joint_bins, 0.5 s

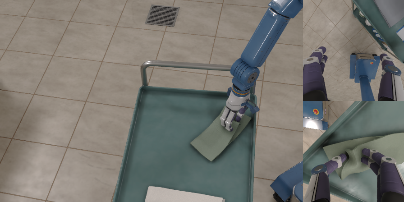R joints 145 10 108 -13 -28 -8, 548 -265 831, 15 3 -99, 97 21 15, 36, tips 0 -26 145, 12 28 147, -12 26 147. L joints 124 0 66 0 -57 90, 658 225 826, 0 0 -100, 0 -100 0, 126, tips 0 75 145, 12 -74 147, -12 -74 147. Torso joints 599. Camera 1274 558 2261, -29 -57 -77, -85 52 -7

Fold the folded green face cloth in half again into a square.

123 124 118 134 115 124 103 128 123 128 128 131 127 128 132 128 128 128 127 128 128 128 255 128 128 128 128 128 128 128 128 128 128
